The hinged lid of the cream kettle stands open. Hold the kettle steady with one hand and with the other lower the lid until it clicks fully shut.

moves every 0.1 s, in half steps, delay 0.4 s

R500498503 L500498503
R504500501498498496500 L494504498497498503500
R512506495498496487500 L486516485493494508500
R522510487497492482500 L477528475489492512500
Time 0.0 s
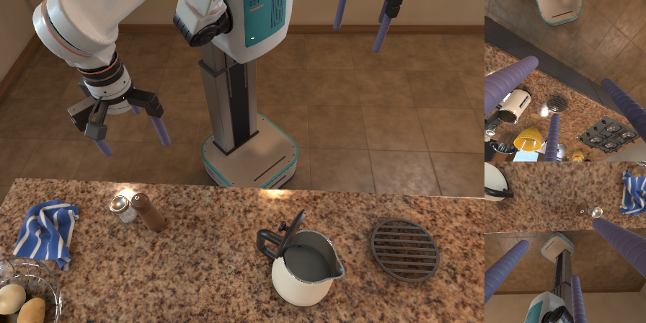C557 R442624348500600500424500435116e492560433 L569619416500600500576500565116e587560514

R529514483497490476493 L468536464487490518495
R531518480497488470500 L463540457484486521500
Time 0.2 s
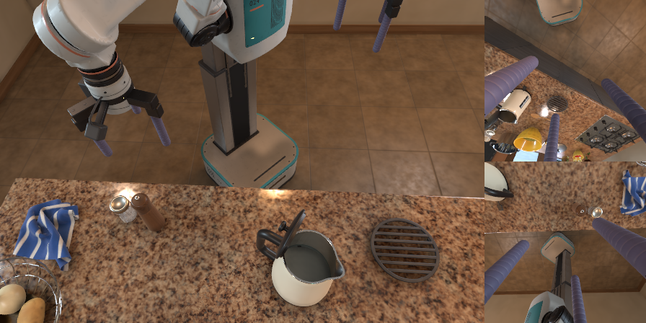C557 R442625348500600500424500435116e492560433 L569619416500600500576500565116e587560514

R534518477495486466488e446494479 L461544453482484524495e532524485
R535518475493488465500 L460546452479484524500e534526485
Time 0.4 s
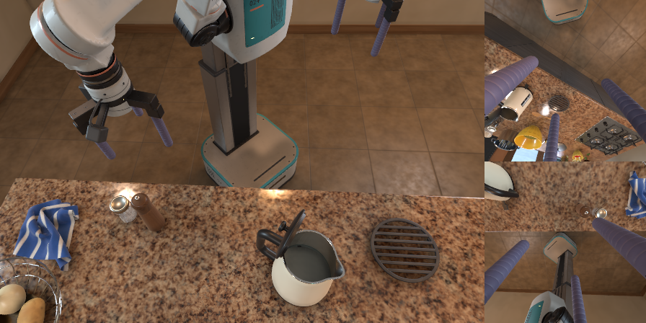C557 R443626347506600499425504434116e490559433 L567622414496600497574505567116e587561513

R537520476493488465492 L461548453480484525494
R537518476495486466500 L460546452480486525500
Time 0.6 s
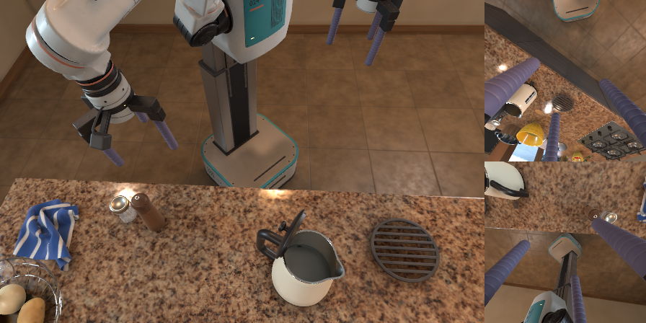C557 R447628345516599499429511430109e485558432 L563626409490599492571513569111e589562512

R532516475495486466493 L460546452479486524495
R532518475493486465500 L460546452479484524500
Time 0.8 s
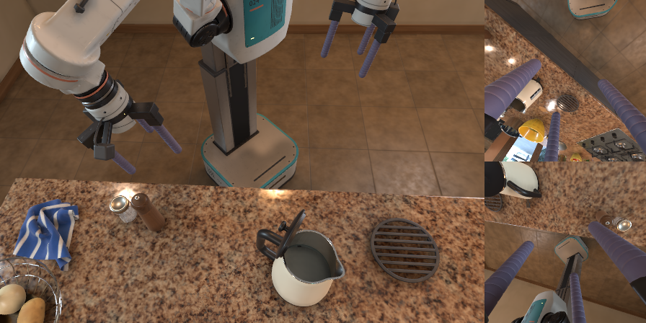C557 R450630342528596498435518427102e479557430 L559632403482597484565524573106e592564510

R532518475493488465493 L460546452480484525495
R531516477495488466500e441526459 L460546452480484525500e524534470
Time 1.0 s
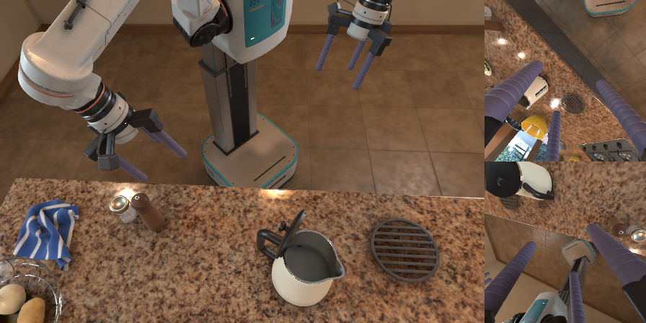C557 R455633339541591499441525423094e473557428 L555637398474594477558534574100e595567508

R531516477495486466493e440532456 L461548453479484524495e521536467
R532516475493488465500e438538456 L463546451479484524500e516538466
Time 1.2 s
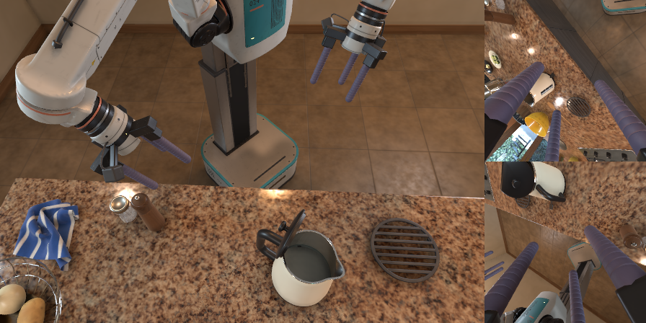C557 R458635336552585500449531420087e465558425 L550643392468589468550544574095e597569507

R531516477495488463492e438542456 L461546453482484524495e513540461
R530516478495488466500 L461544453482484524500
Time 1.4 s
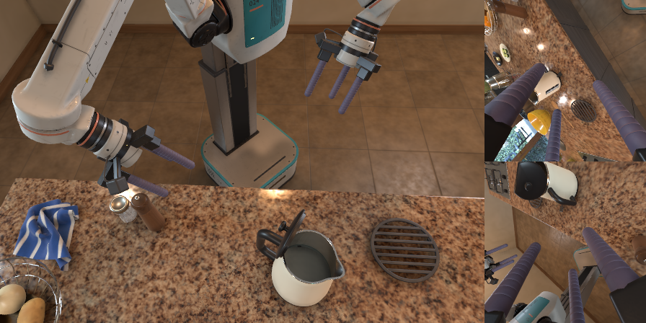C557 R462637332563578501457536417080e458560422 L546648386462584461541554574090e598572504

R528516477495486466493 L463544451479484524495
R531514477495486466500 L464544453479484524500
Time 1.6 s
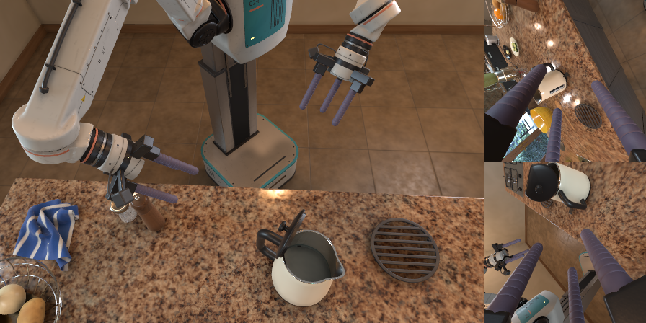C557 R465639329572569504467539414073e452563417 L541653380457577452532562572085e601575501

R531514477495488466493 L464544453480484525495
R530514478493488465500 L464544453480484525500
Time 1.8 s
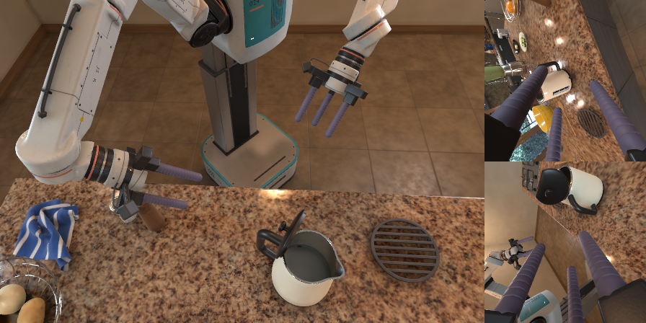C557 R469641326580559507477541412065e445567413 L537659375454570445522569569080e602579497

R528514480495488463494 L464544453479484524496
R530512481496488465500e470590450 L466542451479482524500
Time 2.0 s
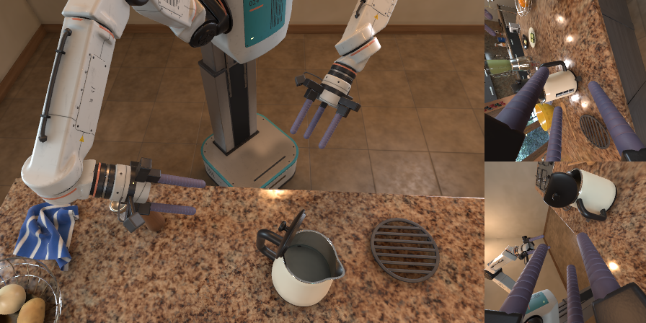C557 R472643324587549511487542410058e438572408 L533664369452561437511575565075e602584492

R530512481495488466500e483594450 L466540451482482524500
R529510483495488469500 L467534455483486522500
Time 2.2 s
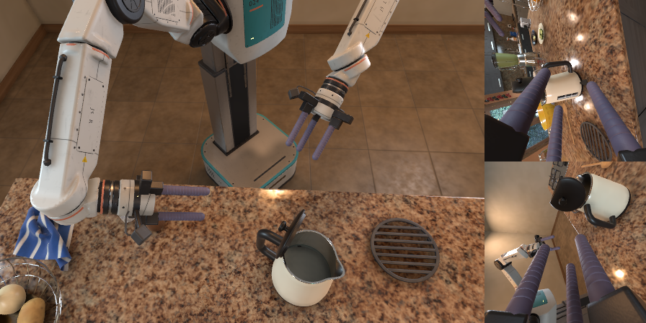C557 R476645320592537514497542409051e433579403 L529669363450552431500580560070e603590487

R525508487497490473500 L473528461483488520500
R524506491497492476500 L477526466484488518500e486588467
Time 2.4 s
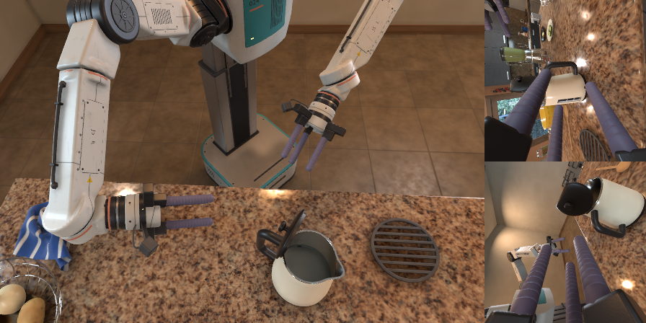C557 R479647318595525519507540409044e427588398 L525674357451543424490584554066e604599481

R524504497497492476500 L478522467485488517500e478584467
R523502499496492478500 L475520465488490514500e474588469
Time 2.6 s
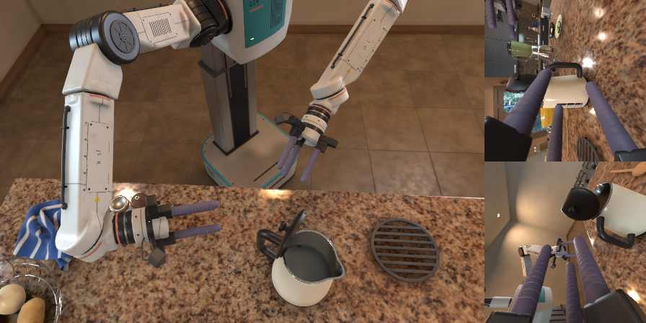C557 R482649315596513523517537409044e425598393 L521678352452534419479585548066e603608476

R525502498496494480500 L476520463489492512500e470580474
R531502501499496486500 L479516466
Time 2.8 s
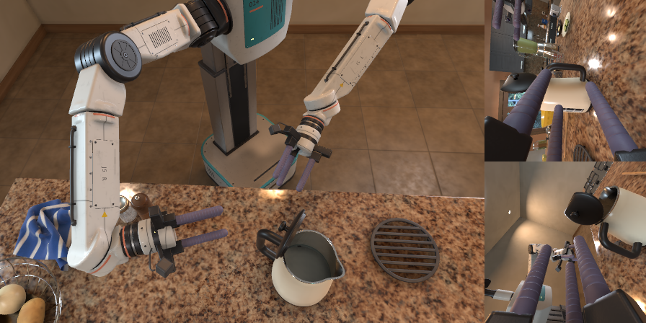C557 R485650313596504527524534409044e424607389 L519682347454526415471586542066e603619472

R532500506499498492500 L484508473497498503500
R520496510 L492502488
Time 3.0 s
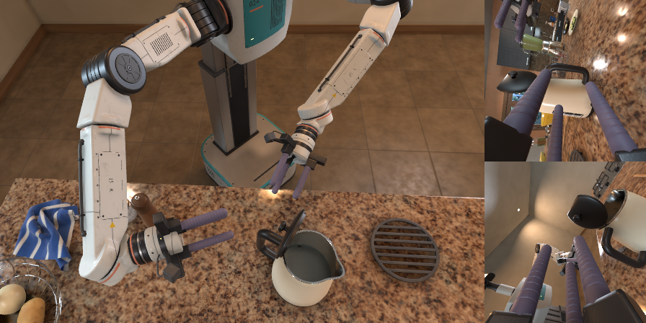C557 R487650313595496530530531410044e425614386 L516684343456519412465586536066e601627469

hold
hold
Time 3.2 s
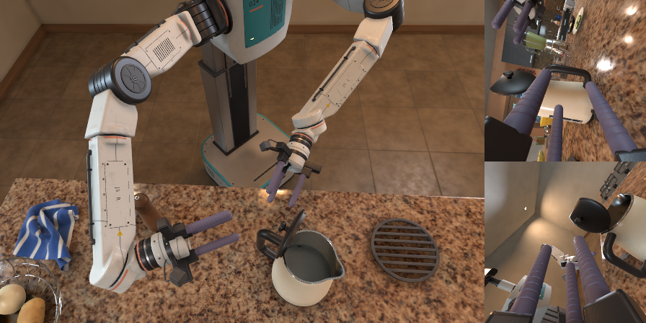C557 R490651312594490533534528410044e427619384 L513687338457515411461586533066e598635466

hold
hold
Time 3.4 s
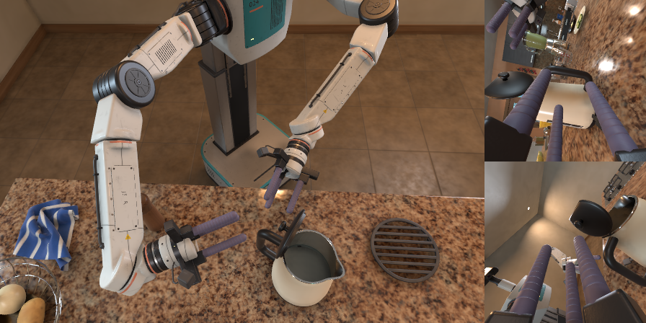C557 R493652312593487533535526410044e429621383 L512688335457514411460586532066e595638464

hold
R502494507
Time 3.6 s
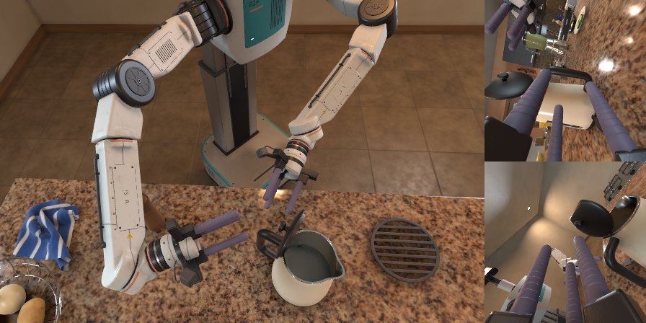C557 R494651312594487533535527410044e429620383 L512688335458514411460586532066e594639464

R502492510 L500494506
hold
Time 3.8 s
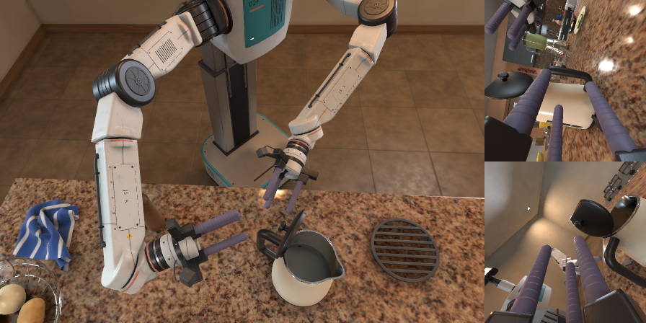C557 R493651312594488533535527410044e429620383 L512688335458514410460586532066e594639464

hold
hold
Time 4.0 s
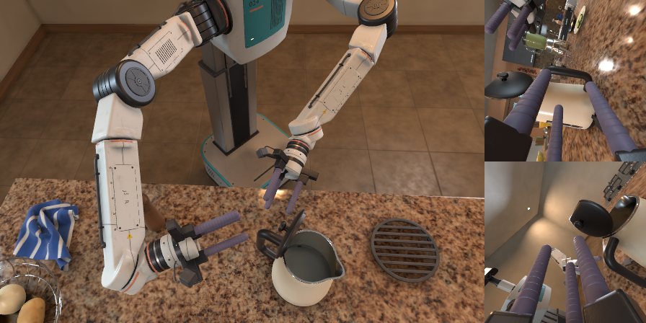C557 R494651312594488533535527410044e429620383 L512688335458514410460586532066e594639464

R506502502 L492498491
R511508499 L481498476501500498500
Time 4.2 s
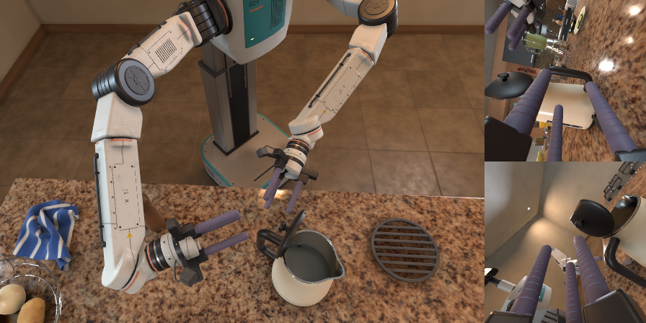C557 R494651312594488533535527410044e429620383 L512688336458514411460586532066e595639464

R520508499 L474502463
R528506501 L472504457
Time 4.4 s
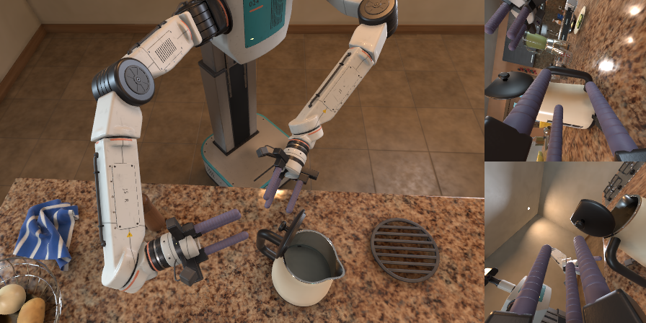C557 R494651312594488533535527410044e429620383 L512688336458514410460586532066e595639464

R536500505 L471504454503502500500
R536496508 L474502453
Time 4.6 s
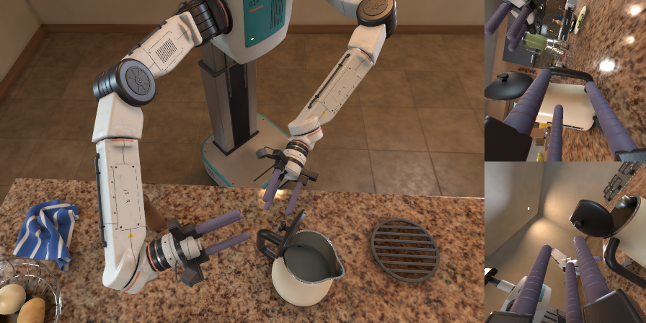C557 R495652312594488533535527410044e429620383 L511688334458514411460586532066e594639463

R532494509499500502500 L477504456
R529494509 L478504462
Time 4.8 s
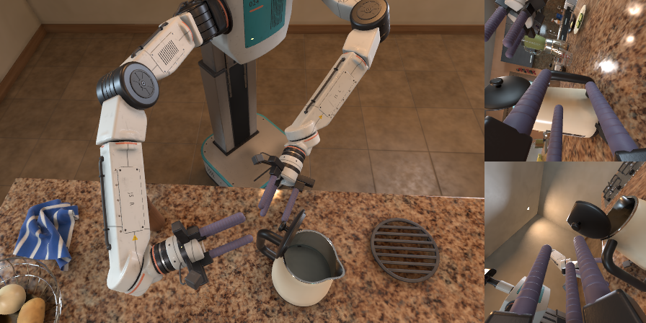C557 R497653311594488533535527410044e431621382 L508689329458515411461586533066e589640461

R520496507 L484502476498498499500e453554499
R510498506 L492500488e469552505
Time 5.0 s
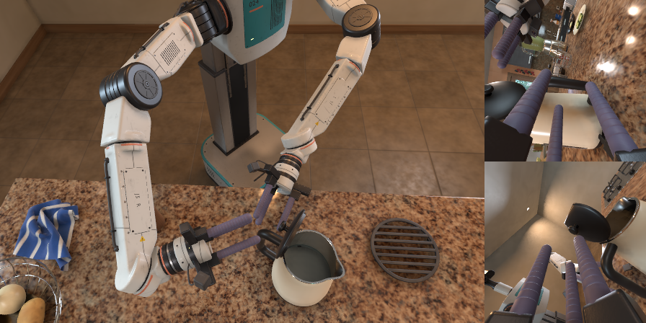C557 R501653311594487533535527410044e433621381 L505689323457516411461585534066e583644459

R509496508 L495500493e472552505
R508496507 Le477542501
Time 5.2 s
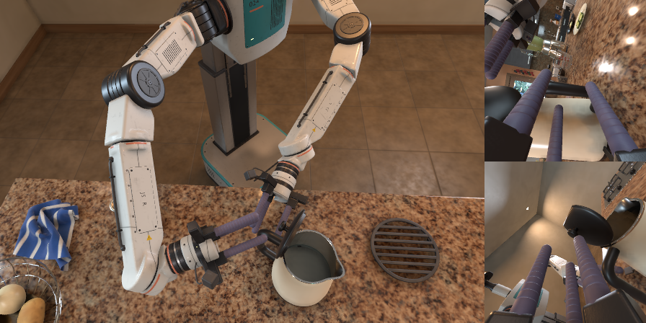C557 R504653312594488533535526410044e435620381 L502690317457516411461585535066e577649457

L500496503
hold
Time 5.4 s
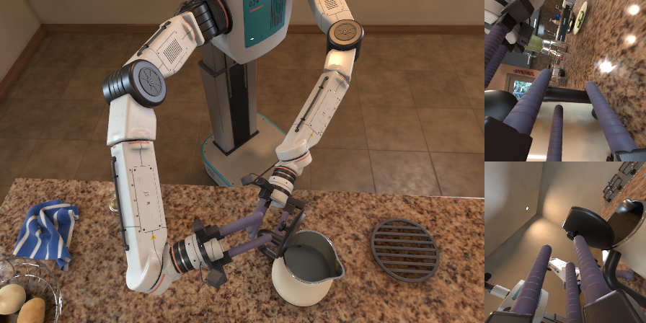C557 R506653312594488533535526410044e436619381 L500691315457516411461586534066e572654457

R500496506
L499496504500500500460
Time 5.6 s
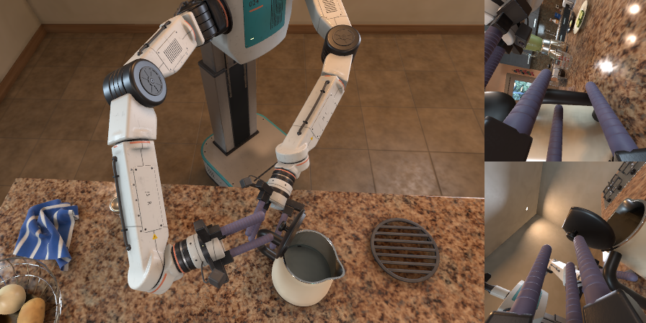C557 R507653312594488533535527410044e436619381 L500691313457516411461586534066e570659457

L500496506500500500460
L500496506500500500460
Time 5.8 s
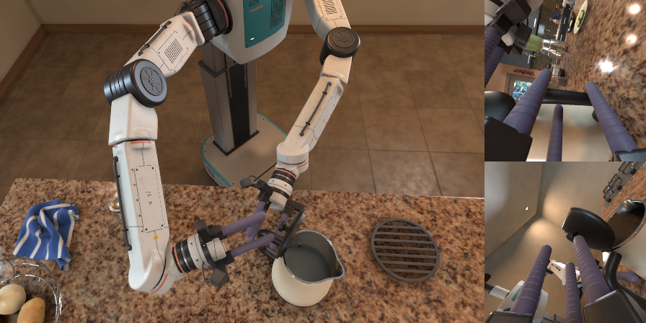C557 R507653312594488533535527410044e437619381 L500691313457516411461586534066e570661458

hold
L500496503500500500466
hold
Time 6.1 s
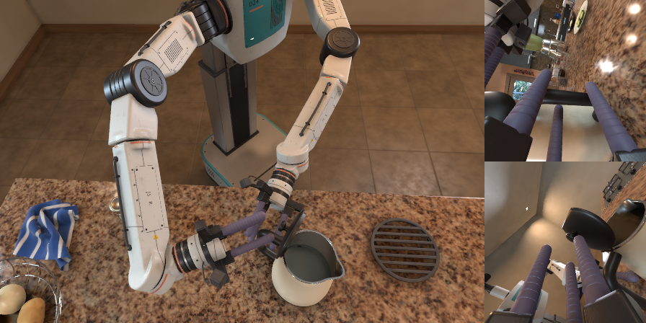C557 R507653312594488533535527410044e437619381 L500691313457516411461586534066e570661458

hold
hold
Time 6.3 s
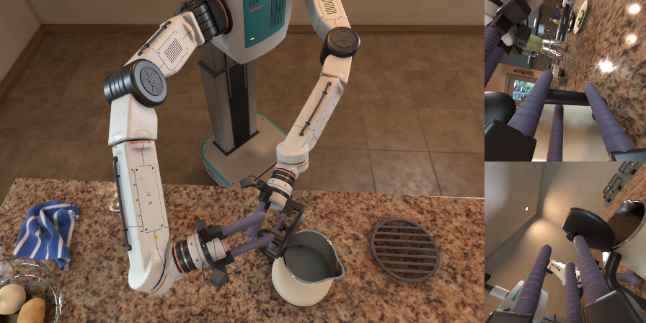C557 R507653312594488533535527410044e437619381 L500691313457516411461586534049e570661458

hold
hold
